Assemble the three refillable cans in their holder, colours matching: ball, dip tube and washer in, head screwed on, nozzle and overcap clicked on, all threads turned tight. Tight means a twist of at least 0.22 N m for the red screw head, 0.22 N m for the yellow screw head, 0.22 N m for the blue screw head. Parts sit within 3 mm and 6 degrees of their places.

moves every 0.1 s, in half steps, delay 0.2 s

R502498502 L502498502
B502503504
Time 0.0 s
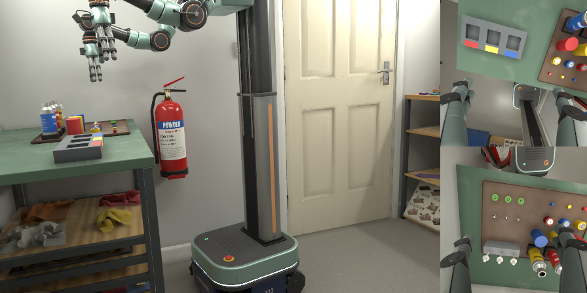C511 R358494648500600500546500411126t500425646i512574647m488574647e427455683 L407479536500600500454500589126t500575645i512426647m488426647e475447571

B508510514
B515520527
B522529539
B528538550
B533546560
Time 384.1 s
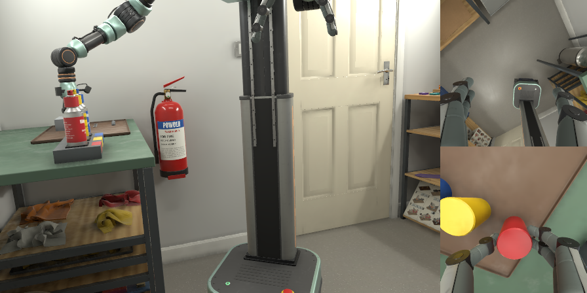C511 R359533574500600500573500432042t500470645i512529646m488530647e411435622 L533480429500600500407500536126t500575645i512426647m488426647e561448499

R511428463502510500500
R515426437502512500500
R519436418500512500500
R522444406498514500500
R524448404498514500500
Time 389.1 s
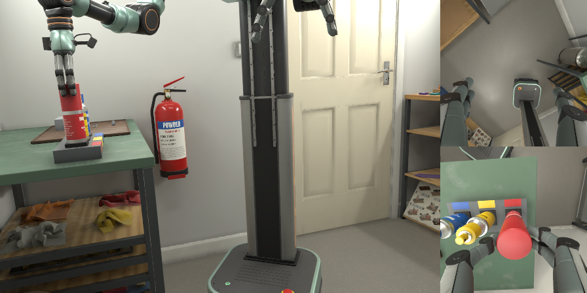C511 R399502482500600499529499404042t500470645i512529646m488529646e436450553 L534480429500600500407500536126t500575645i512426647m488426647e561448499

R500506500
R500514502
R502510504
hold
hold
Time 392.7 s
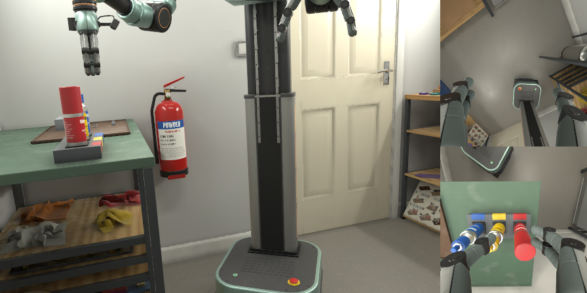C511 R410491490500600500534500406057t500462645i512536646m488537647e442448562 L548481443500600500405500531126t500575645i512426647m488426647e572447516

hold
hold
hold
hold
R488506519500496500500t500497500i500504500m500503500 L500502496
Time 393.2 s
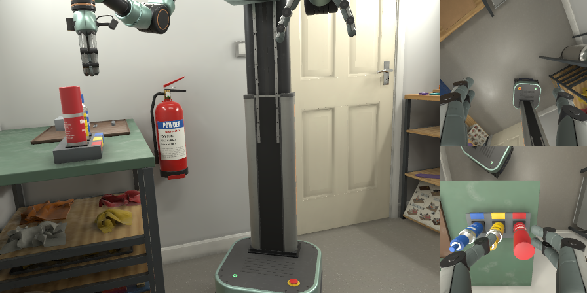C511 R410490492500600499534499406057t500462645i512536646m488537647e442448563 L549479446500600500405500531126t500575645i512426647m488426647e572448516

R478506552498490500500
R467508583498484500500 L503494510
R458510600500482498500
R455514606500480498500
R456514598500480500500
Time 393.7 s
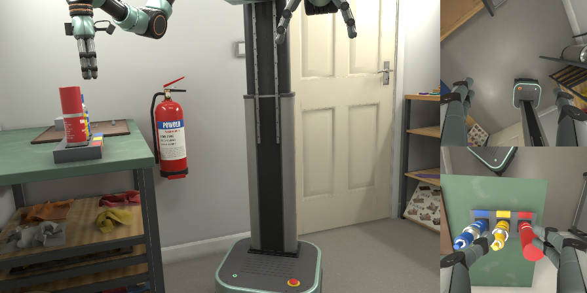C511 R405493503500600499542499409063t500460645i512540646m488539647e435452578 L548480444500600500405500531126t500575645i512426647m488426647e572448516

R454516596502480500500
R454514594502482500500
R454514598502484500500
R452516598502484498500
R448518597502486498500
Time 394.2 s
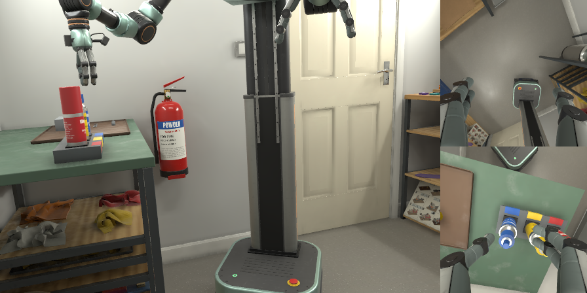C511 R391498532500600500558500419063t500459645i512540646m488539647e420447606 L548480444500600500405500531126t500575645i512426647m488426647e572448516

R445520591502490500500
R443522589502492500500
R441524589502492500500
R443522587502492500500
R445522587502494500500
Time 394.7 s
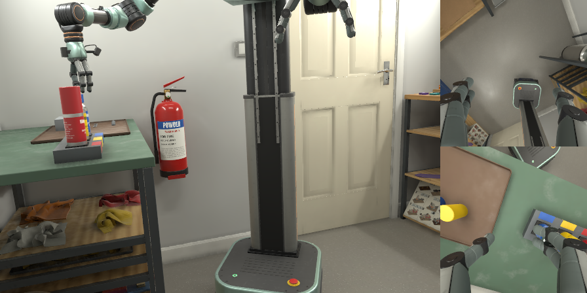C511 R377503555501600502566500425063t500459645i512540646m488539647e409429626 L548480445500600500405500531126t500575645i512426647m488426647e572448516

R443522591502494500500
R445524591502494500500
R445526593500496500500
R451530590498496500500
R462538573496494502500
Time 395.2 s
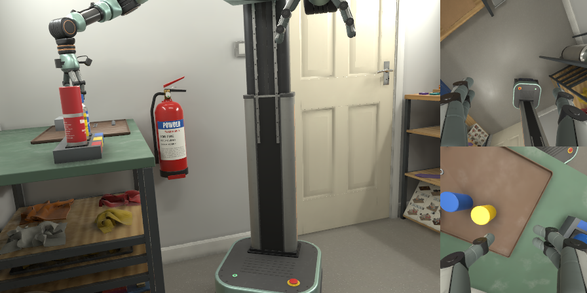C511 R359512581502600503571501429063t500459645i512540646m488539647e406417632 L548480445500600500405500531126t500575645i512426647m488426647e572448516

R474546554496494504500
R489540531
R501530510
hold
R504502500
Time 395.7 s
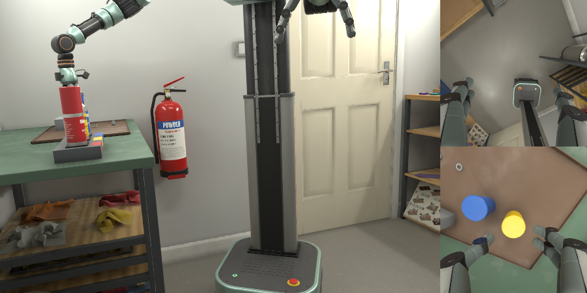C511 R352523593501600501573500432063t500459645i512540646m488539647e409424632 L548480445500600500405500531126t500575645i512426647m488426647e572448516

hold
hold
hold
hold
R504496504
R504494504
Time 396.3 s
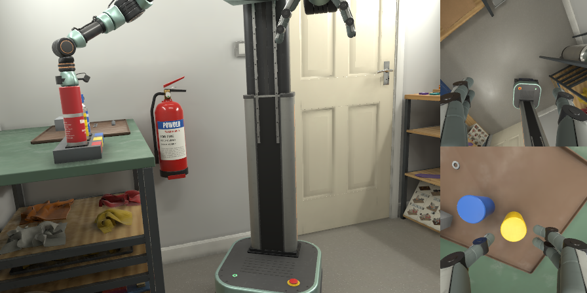C511 R352523593500600501573500432063t500459645i512540646m488539647e410425632 L548480445500600500405500531126t500575645i512426647m488426647e572448516

hold
hold
hold
R504520504498500500500
R504544506
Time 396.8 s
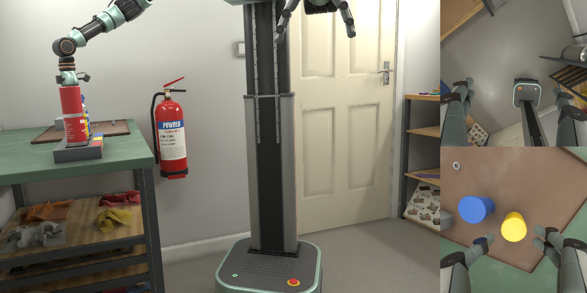C511 R353523593500600501573500432063t500459645i512540646m488539647e409425633 L548480445500600500405500531126t500575645i512426647m488426647e572448516

R506548503
R504538502
R504520502
hold
hold
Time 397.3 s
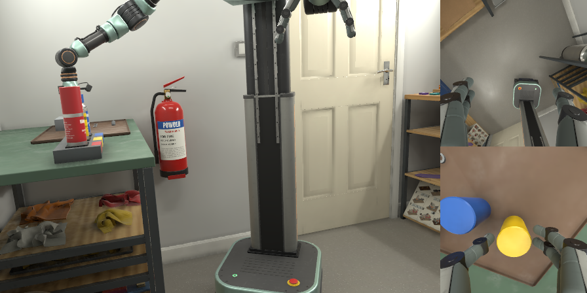C511 R353533594501600500573500432063t500459645i512540646m488539647e413435627 L548480445500600500405500531126t500575645i512426647m488426647e572448516

hold
Rt500504500i500496500m500496500
Rt500505500i500495500m500495500
Rt500505500m500495500
Rt500505500i500495500m500495500
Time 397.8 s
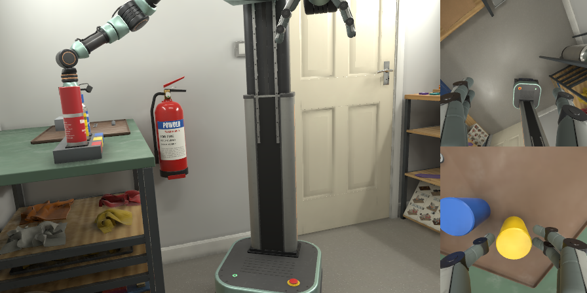C511 R353533594500600500573500432058t500462645i512538646m488537647e413435627 L548480445500600500405500531126t500575645i512426647m488426647e572448516

Rt500505500i500495500m500495500
Rt500505500i500495500m500495500
Rt500505500i500495500m500495500
Rt500500501i500495500m500499500
Rt500499500i500499500
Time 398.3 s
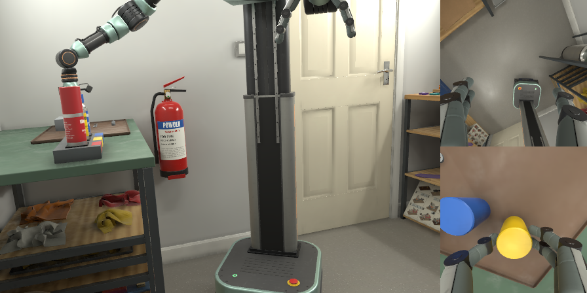C511 R353533594500600500573500432046t500467646i512530646m488531647e413435627 L548480445500600500405500531126t500575645i512426647m488426647e572448516

Rt500505499i500498500m500497499
Rt500510497i500496499m500493498
Rt500513497i500493499m500491498
R502492502
R502472502i500492498m500491498
R504448498
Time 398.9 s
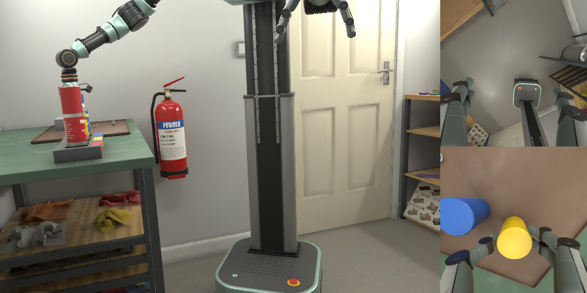C511 R353533594500600500573500432043t500470645i512530647m488530646e413434628 L548480445500600500405500531126t500575645i512426647m488426647e572448516

R510432479502496500500
R518422454502492498500
R526428432502490496500
R531434417502490498500
R533442413500492498500
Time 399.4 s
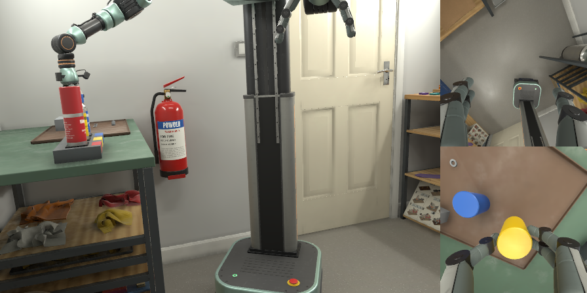C511 R357515582501600502577500436042t500470645i512529646m488530646e408421632 L548480445500600500405500531126t500575645i512426647m488426647e572448516

R535442409500492500500
R539444413498492500500
R539444413498492500500
R539444413498492500500
R541446410498492500500
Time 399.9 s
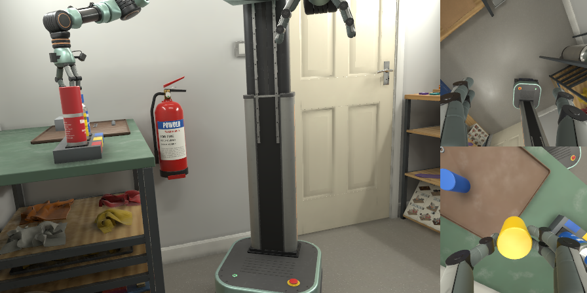C511 R365502560501600501581500442042t500470645i512529646m488530646e407426624 L548480445500600500405500531126t500575645i512426647m488426647e572448516

R541448412498494500500
R543446410496494500500
R543450412496494500500
R547454410498494500500
R549464408498494500500
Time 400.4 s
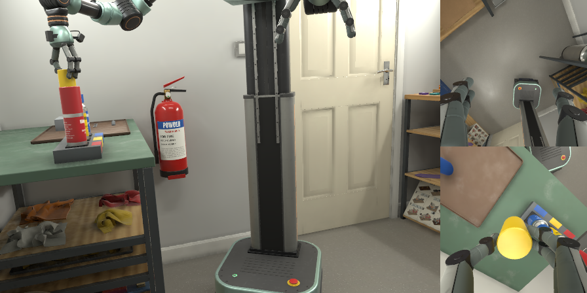C511 R376487533501600499585499447042t500470645i512529646m488530646e412438606 L548480445500600500405500531126t500575645i512426647m488426647e572448516

R551474408496494500500
R553484407
R553492409500496502500
R544510426504494502500
R534526449506496502500
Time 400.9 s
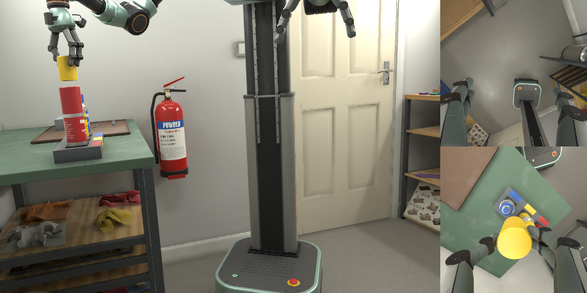C511 R389482507501600498587498451042t500470645i512529646m488530646e424444579 L548480445500600500405500531126t500575645i512426647m488426647e572448516

R518538476
R507542493
R500528506
R500508506
hold
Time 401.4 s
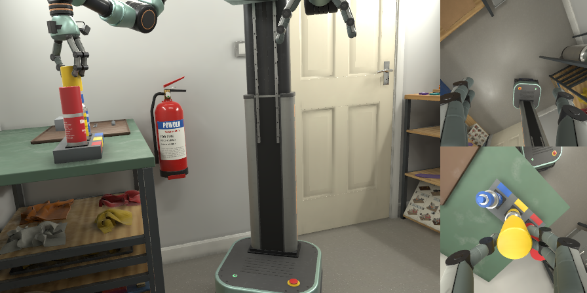C511 R392491502500600501588500452042t500470645i512529646m488530646e431445571 L548480445500600500405500531126t500575645i512426647m488426647e572448516

hold
R502502502t500513497i500490498m500489498
R500508502t500519495i500486497m500485497
R500520504t500519494i500485496
R502532504t500520494m500484496
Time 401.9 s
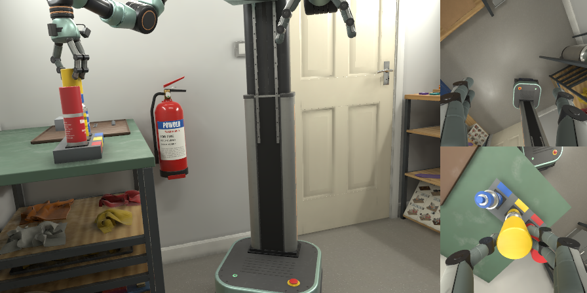C511 R392492502500600501588500452042t500470645i512529646m488530646e431446571 L548480445500600500405500531126t500575645i512426647m488426647e572448516

R504538504
R504540502500498500500
R502530502
R502520502500500500500
R502516502
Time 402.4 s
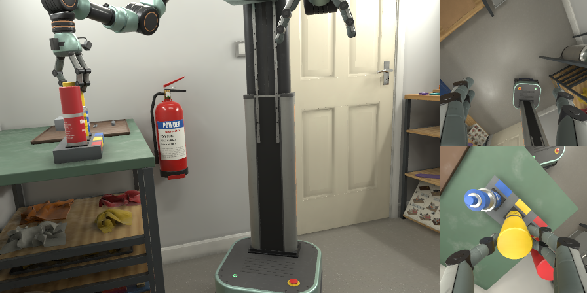C511 R392502502501600501588500453042t500471645i512529646m488530646e432447571 L548480445500600500405500531126t500575645i512426647m488426647e572448516

R502516502
R502522502
R502528504
R502526502
R502524502
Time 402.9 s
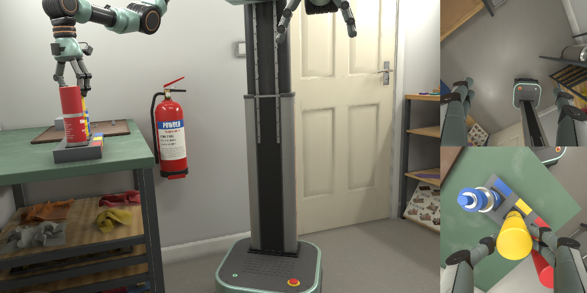C511 R392504503500600500588500453042t500470645i512529645m488529646e433447570 L549480445500600500405500531126t500575645i512426647m488426647e572448516

R502512502
R502498502
R500488502
R500482504
R502482504
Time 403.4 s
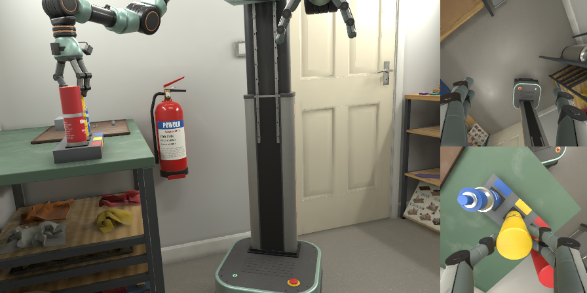C511 R392504502501600501588500453042t500470645i512529646m488529646e433447570 L548480444500600500405500531126t500575645i512426647m488426647e572448516

R504486506
hold
hold
hold
hold
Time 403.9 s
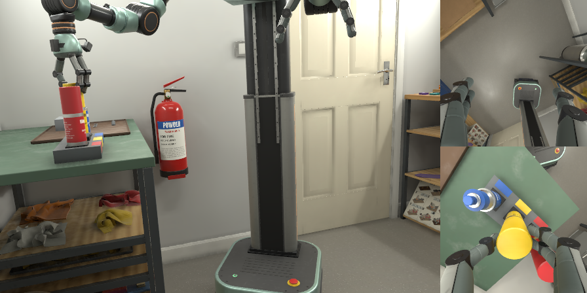C511 R392502503501600501588500453042t500470645i512529646m488529646e432447571 L548480445500600500405500531126t500575645i512426647m488426647e572448516

hold
hold
hold
hold
hold
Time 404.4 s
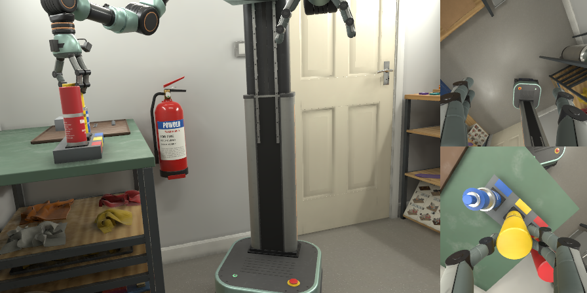C511 R392502502501600501588500453042t500470645i512529646m488529646e432447571 L548480445500600500405500531126t500575645i512426647m488426647e572448516

hold
R502506502
R504514502
R504510502
hold
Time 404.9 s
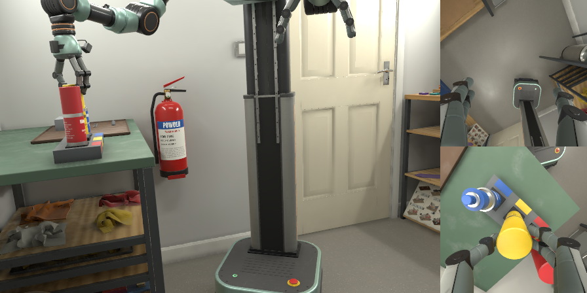C511 R392504502501600501588500453042t500470645i512529646m488529646e433447571 L548480445500600500405500531126t500575645i512426647m488426647e572448516

hold
hold
hold
R502498502t500510498i500492499m500492499
Rt500499500i500499500m500499500
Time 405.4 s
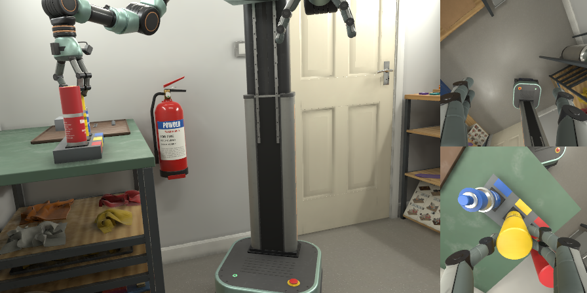C511 R392504502500600501588500453042t500470645i512529646m488529646e433447571 L548480445500600500405500531126t500575645i512426647m488426647e572448516

R502496502t500499500i500501500m500501500
R500490502t500498500i500503500m500503500
R500462502t500497500i500504500m500504500
R498434506t500492500i500508500m500508500
R492434527498508500500t500491500i500508500
R480452554498516498500t500494500
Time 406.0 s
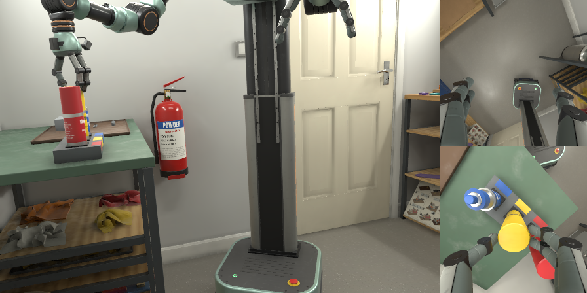C511 R392497503500600501588500453052t500465645i512534646m488534646e431446571 L548480445500600500405500531126t500575645i512426647m488426647e572448516

R464478579500518498500m500503500
R454498594500518498500
R452510602500518498500
R452514602500518498500
R454518602500518498500
